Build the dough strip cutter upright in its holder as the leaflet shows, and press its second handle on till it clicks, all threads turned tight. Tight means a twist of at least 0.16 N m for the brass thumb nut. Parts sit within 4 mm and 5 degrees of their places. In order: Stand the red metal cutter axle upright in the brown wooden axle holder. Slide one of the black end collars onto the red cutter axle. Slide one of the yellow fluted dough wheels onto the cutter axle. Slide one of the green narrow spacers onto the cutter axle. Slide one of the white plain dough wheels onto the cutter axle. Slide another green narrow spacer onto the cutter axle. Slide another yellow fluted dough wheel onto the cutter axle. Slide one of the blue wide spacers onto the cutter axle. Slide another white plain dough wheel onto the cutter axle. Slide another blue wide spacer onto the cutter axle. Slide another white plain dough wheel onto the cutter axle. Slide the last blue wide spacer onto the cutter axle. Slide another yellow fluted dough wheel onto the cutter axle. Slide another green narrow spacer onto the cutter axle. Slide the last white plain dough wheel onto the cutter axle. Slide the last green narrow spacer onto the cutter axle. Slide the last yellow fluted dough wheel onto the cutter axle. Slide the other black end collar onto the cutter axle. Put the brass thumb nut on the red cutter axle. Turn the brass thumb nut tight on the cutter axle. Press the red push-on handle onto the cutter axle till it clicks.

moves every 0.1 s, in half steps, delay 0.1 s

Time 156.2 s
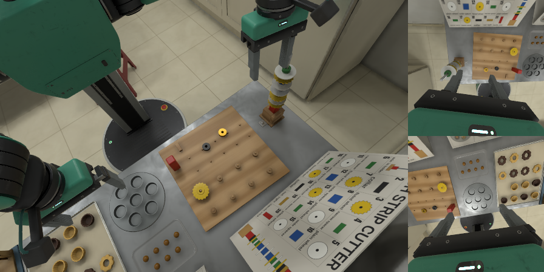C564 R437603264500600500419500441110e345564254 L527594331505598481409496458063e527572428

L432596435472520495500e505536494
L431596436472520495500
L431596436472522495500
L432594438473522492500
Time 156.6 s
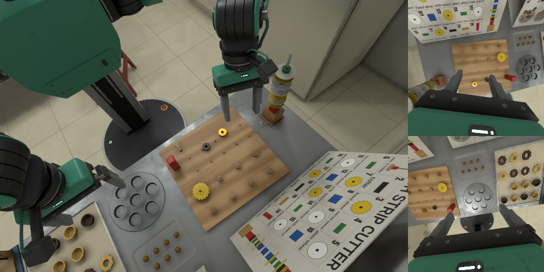C564 R437603265500600500419500441110e345564254 L513614316504592461404494474063e528580426

L432594438473520492500
L431592436472520495500
L429594437472522495500e497556458
L430594439473522492500e495556455
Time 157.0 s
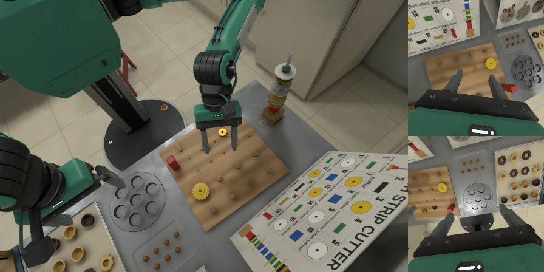C564 R437603265500600500419500441110e345564254 L498635301501582443400495491063e528591419

L436586444474520494500
L445578453478518496500
L464556469483512497500
L484534484489508498500
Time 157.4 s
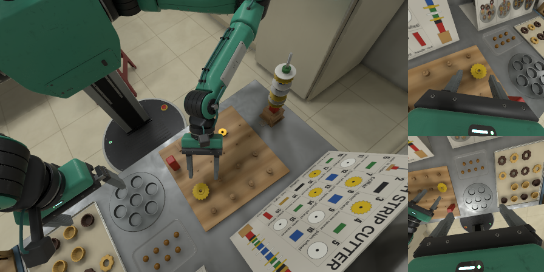C564 R437604264500600500419500441110e345564254 L485654288494571429400500508063e527603410

L493518493494504499500
L496510498
L499504498
hold
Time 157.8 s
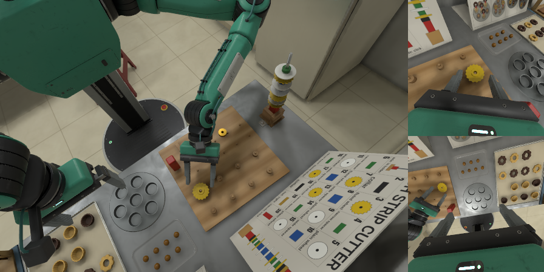C564 R437603265500600500419500441110e345564254 L483659285492567426401501511063e526608408

hold
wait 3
L500500503
hold
hold
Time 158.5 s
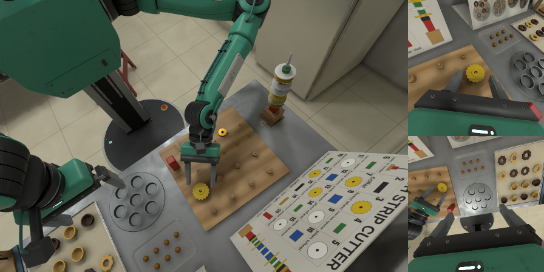C564 R437603265500600500419500441110e345564254 L483659285492567426401501511063e526608408

hold
L496508488499500498500
L497520478
L496522476
L495516482
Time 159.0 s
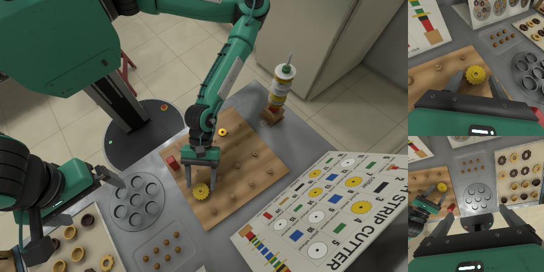C564 R437603265500600500419500441110e345564254 L483662283493567426401502511063e525609406

L496508491
L498502497
hold
hold
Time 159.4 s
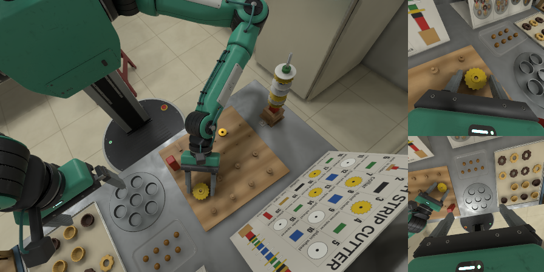C564 R437603265500600500419500441110e345564254 L483664280493567426401502511063e524611403

L498496501500500500460
L498498501500500500460
L498498501499500498460
L498498501499500498490
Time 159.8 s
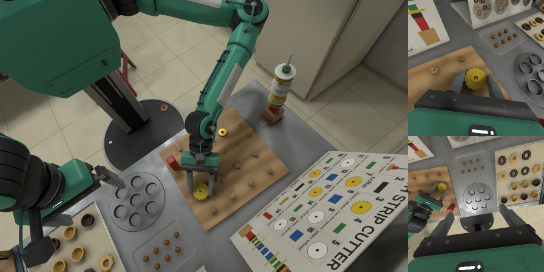C564 R437603265500600500419500441110e345564254 L483664280493567426401502511052e524611403

L498498501500500500490
L498498501500500500490
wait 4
L498476501
L502450503500498500500
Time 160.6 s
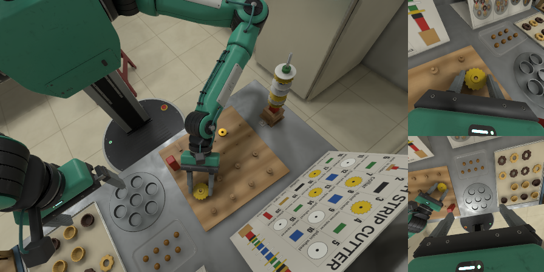C564 R437603265500600500419500441110e345564254 L483664280493567426401502511052e524611403

L518424519500490500500
L538410540500480500500
L556408559500478500500
L568412572500478500500
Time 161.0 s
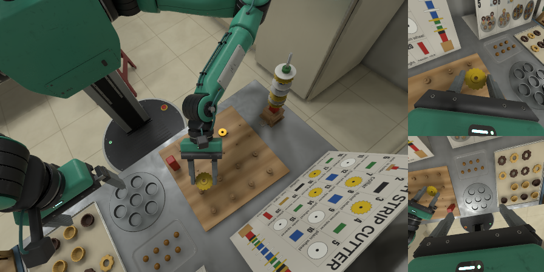C564 R437603264500600500419500441110e345564254 L489647286501566425400502501052e526604409

L571414577500478500500
L571416577500480500500
L573416576502480499500
L574414577502478499500
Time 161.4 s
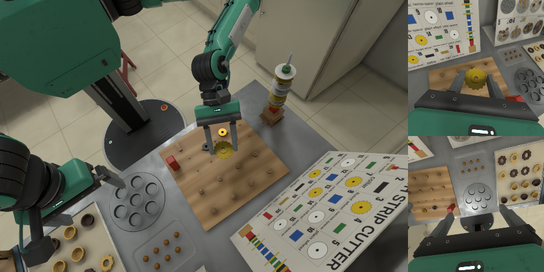C564 R437603265500600500419500441110e345564254 L504628303513566426401502485052e528595428

L571414577500478500500
L572414579500478500500
L572414579500478500500
L572416579500478497500
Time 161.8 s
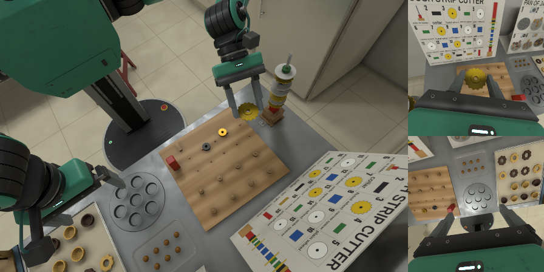C564 R437603265500600500419500441110e345564254 L521610321525566429405501468052e525588447

L572418579500478497500
L572422579500478500500
L572446579500480500500
L567474575500482500500
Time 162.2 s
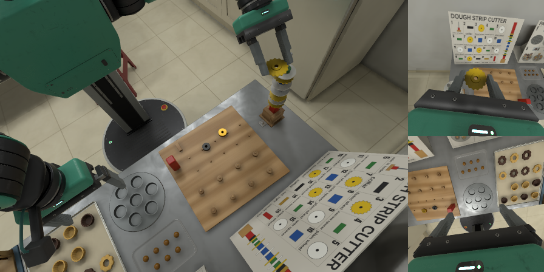C564 R437603265500600500419500441110e345564254 L537593338536566434412501453052e521586461

L546502551500486500500
L520520525500490500500
L505516507
L498504501500498497500
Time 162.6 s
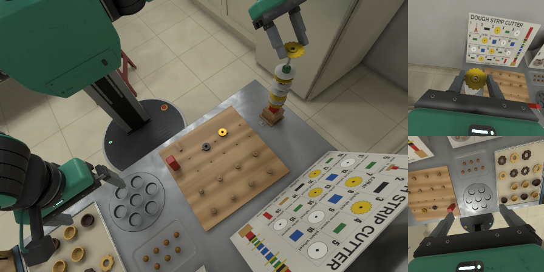C564 R437603265500600500419500441110e345564254 L546594348542566438417501445052e517587470

hold
L496496501500500500500
L497496500
L497498500
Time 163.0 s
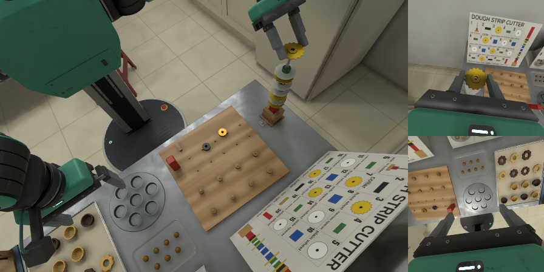C564 R437603265500600500419500441110e345564254 L546595348543566438417502445052e516587470

L497502500
L496506501
L497508502
L497506502
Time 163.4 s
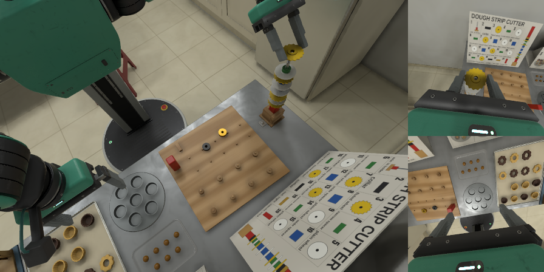C564 R437603265500600500419500441110e345564254 L546596348542566438417501445052e516587470

L497502500
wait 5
L496496501
hold
hold
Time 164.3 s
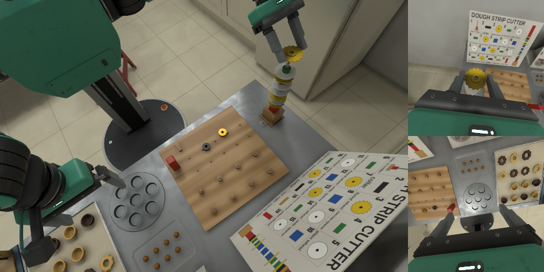C564 R437603265500600500419500441110e345564254 L546597348543566438417501445052e516587470

hold
L497520500
L497542500
L497544502
L497536502
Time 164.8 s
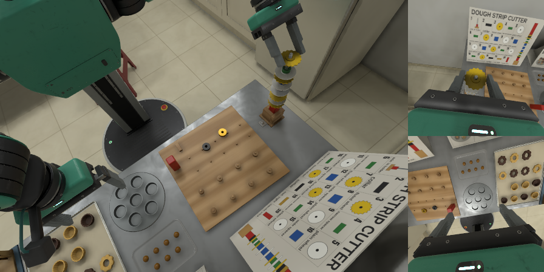C564 R437603265500600500419500441110e345564254 L546601348543566438417502445052e516588471

L497520500
L497508500501500502511
hold
hold
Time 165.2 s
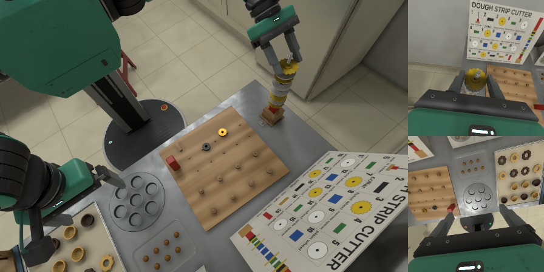C564 R437603265500600500419500441110e345564254 L546607348542566438417501445061e515588472

hold
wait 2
L488482514
L475468527500498500500
L446468538502492503500
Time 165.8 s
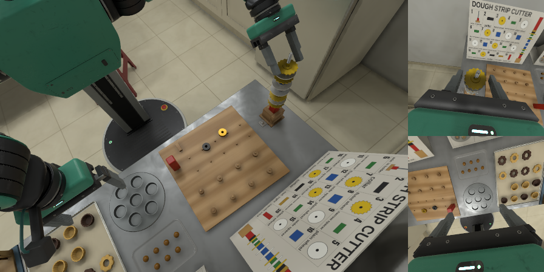C564 R437604265500600500419500441110e345564254 L545606349542566438417501445063e515588473

L417480534506484508474
L404512509509476513500
Re503502500 L402550479512470516500e542492424
L412576455513468518500e553490392
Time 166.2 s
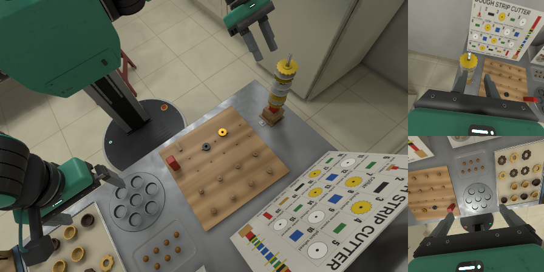C564 R437603265500600500419500441110e345564254 L530603355545571445424498435037e514588473

L424584444512470516500
L425590443512470516500
L425588443512470516500
L424586441512472516500
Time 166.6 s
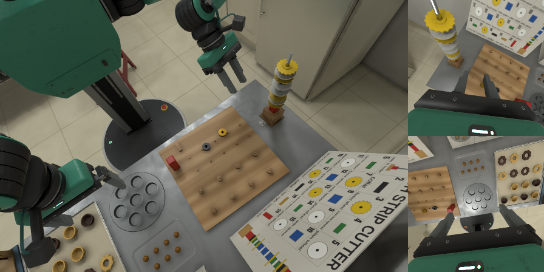C564 R437604264500600500419500441110e346564254 L513622343546580462441496419037e525587447

L424588441512472516500
L427588441512470516500
L426586444512470516500e491540372
L434578451509474516500e481538389
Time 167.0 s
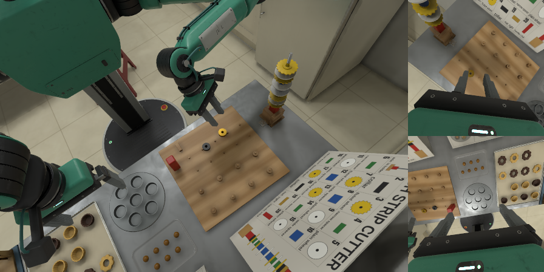C564 R437603265500600500419500441110e345564254 L497641330542588480462497408037e528594415

L442570460506478513500
L465550478506484508500
L485530493503490505500
L494518499501494504500
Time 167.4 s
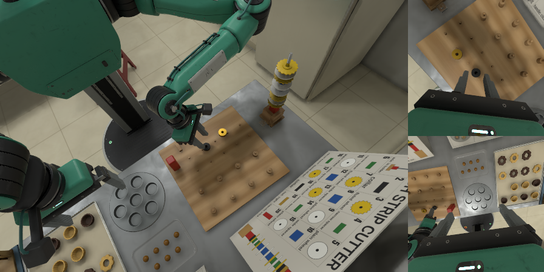C564 R437604264500600500419500441110e345564254 L486657321536593492478500402037e524602396

L497508500
hold
L498500501
hold
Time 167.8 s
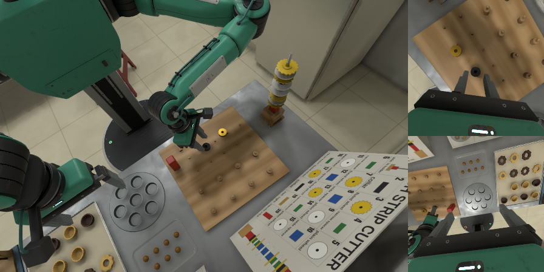C564 R437603265500600500419500441110e345564254 L485660320535594493481500402037e524604396

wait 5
L500500503
hold
L498498501
hold
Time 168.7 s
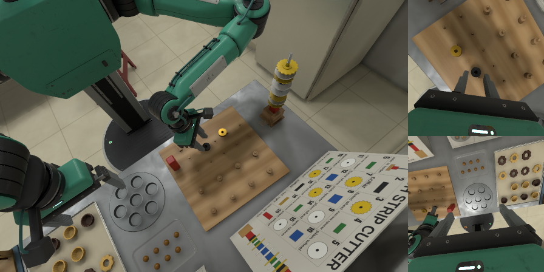C564 R437603265500600500419500441110e345564254 L485660320535594493481500402037e524604396

L500500500
L504514499
L510528500500502497500
L510530500
L507522500
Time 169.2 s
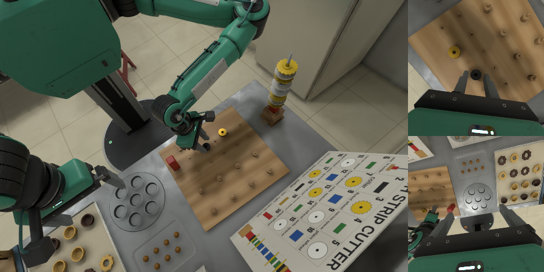C564 R437603265500600500419500441110e345564254 L487664320535593493480500402037e524605396

L503512500
L500504500
L498500501
hold
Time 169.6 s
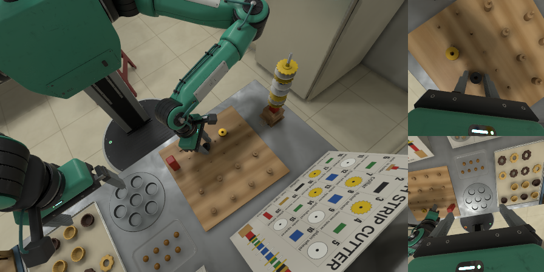C564 R437603265500600500419500441110e345564254 L488667320536593493480500402037e524607397

L498498501500500500463
hold
hold
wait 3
L498476501
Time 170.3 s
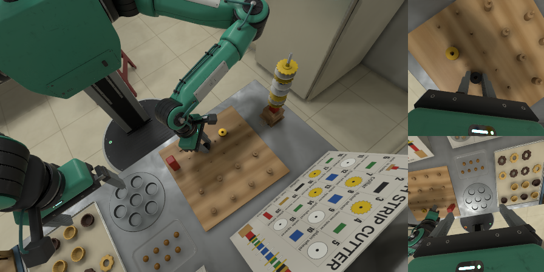C564 R437603265500600500419500441110e345564254 L488667320535593493480500402026e524607397

L502450503500502500500
L519422509500512500500
L536400516500524500500
L556394527500528500500
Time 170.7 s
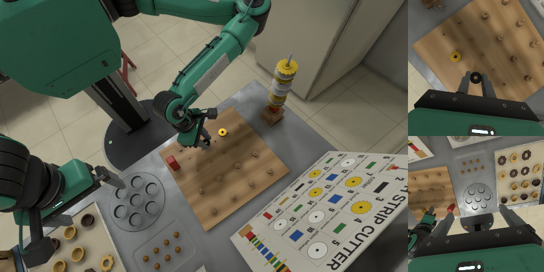C564 R437604264500600500419500441110e345564254 L490657321535593492476500403026e525602399

L570396534500528500500e514442583
L574396536500528500500
L574396536499528498500
L574396536499526498500
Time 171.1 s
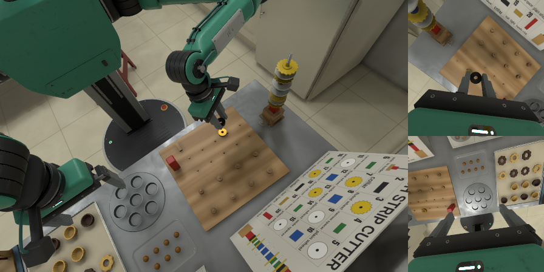C564 R437603265500600500419500441110e345564254 L504634328532593485455501410026e528590418

L574396536502526499500
L574398536502528499500
L574398536499528498500
L573398537499528498500e492474540
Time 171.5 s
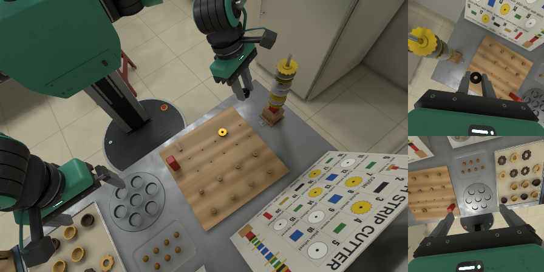C564 R437603265500600500419500441110e345564254 L520611336529593478437501422026e528584434

L575402538502528499500
L579430540502526499500
L579466540500524497500
L557498529499518498500
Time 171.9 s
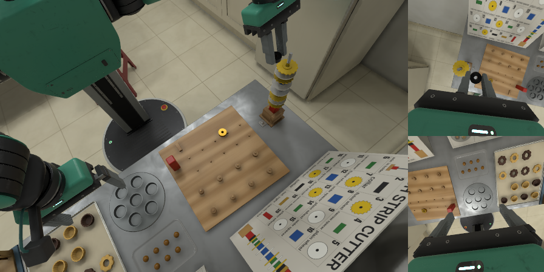C564 R437603265500600500419500441110e345564254 L537592344523594474423501437026e526580443

L525520514499512498500
L505516504
hold
L496498501
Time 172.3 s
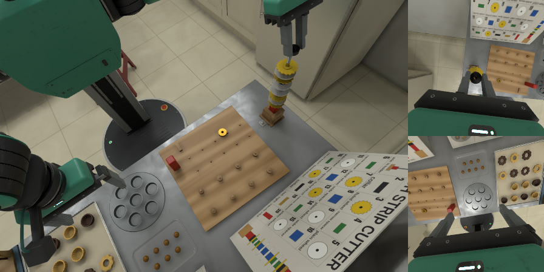C564 R437603265500600500419500441110e345564254 L546594349521593471417502445026e525582448

hold
hold
L497502500
L496508501501500502500
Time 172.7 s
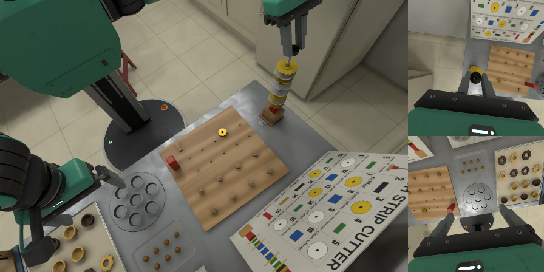C564 R437603265500600500419500441110e345564254 L546594349521593471417502445026e525582448

L496510501
L498506501
hold
hold
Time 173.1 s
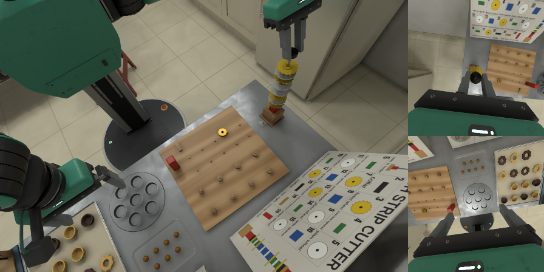C564 R437603265500600500419500441110e345564254 L546596349521594471417501445026e525582448

L496498501
hold
L497506500
L497524500
L497534500
L497532502
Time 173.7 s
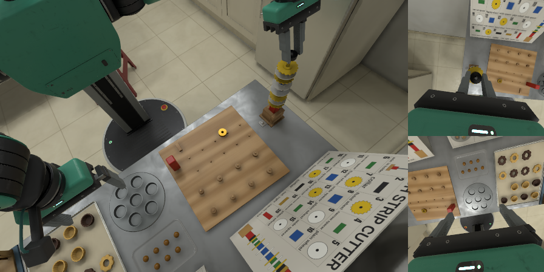C564 R437603265500600500419500441110e345564254 L546599348521594471417501445026e525583449

L497522502
L497510500
L497502500500500500510
hold
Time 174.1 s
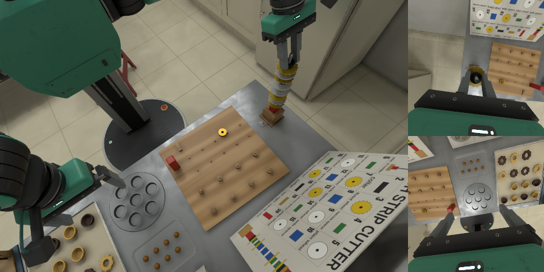C564 R437603265500600500419500441110e345564254 L546605348521594471417501445026e524585450

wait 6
L496496501
hold
hold
L492478506
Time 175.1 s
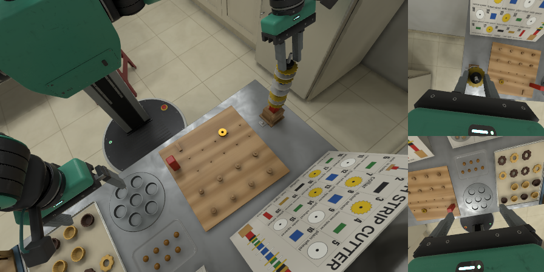C564 R437603265500600500419500441110e345564254 L546605348521594471417501445036e524585451

L485456510
L464434511503496500500e502476486
L441430503505494504503
L413464481507488507500
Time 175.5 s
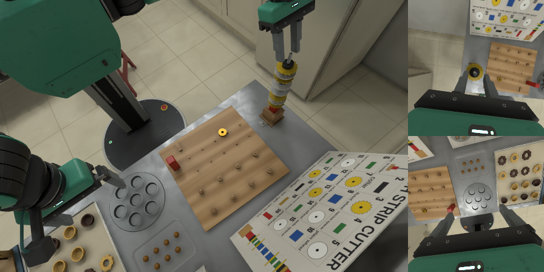C564 R437603265500600500419500441110e345564254 L542596350521594472417502444036e524582450

L396512463510484510500
L412562462510482510500
L435596470511482512500e508514463
L448614478511482512500
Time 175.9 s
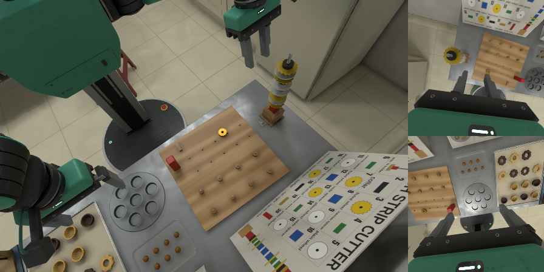C564 R437604264500600500419500441110e345564254 L523598344518596480424500435039e527580440

L455616481510482510500
L455620478508484511500
L457616477508484511500
L458616478509484509500e503532456
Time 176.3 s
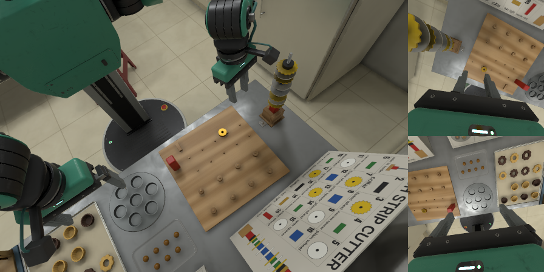C564 R437603265500600500419500441110e345564254 L513624339511599489434499425039e528587433

L459616480509484509500
L459606483509484509500
L464592486506486508500
L475562496505490507500
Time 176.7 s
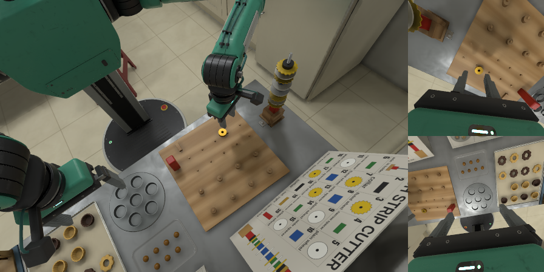C564 R437603265500600500419500441110e345564254 L505650334505600497444500417039e528595424

L484534502502494503500
L490514502
L492506503500500500500
L496502501
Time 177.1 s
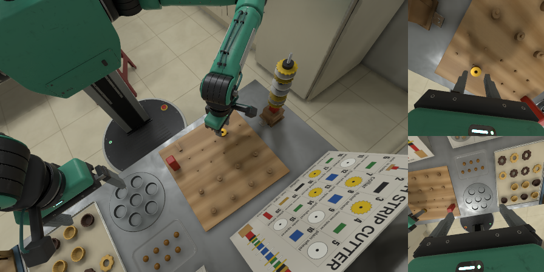C564 R437603265500600500419500441110e345564254 L501660333502600500448501415039e528599421

hold
hold
L498498501
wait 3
L498514501
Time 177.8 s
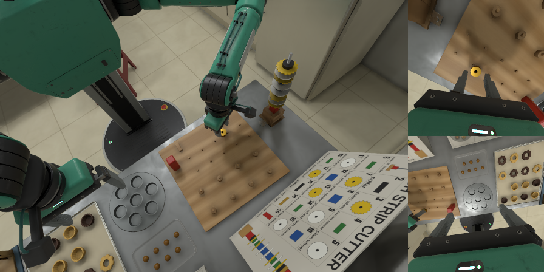C564 R437603265500600500419500441110e345564254 L501660333502600500448501415039e528600421

L498530501
L497532502
L497524502
L498514501
